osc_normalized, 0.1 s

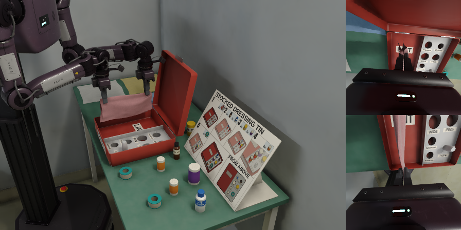R 302 57 190, 0 -1 -100, 50 -87 0, 3. L 477 157 192, 0 0 -100, 49 -87 0, 3. Base. Camera 755 -1183 868, -10 86 -51, 99 11 0

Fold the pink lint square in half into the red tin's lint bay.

[0.004, 0.000, -0.001, 0.000, 0.000, 0.000, 0.91, 0.004, 0.000, -0.002, 0.000, 0.000, 0.000, 0.91, 0.000, 0.000, 0.000]
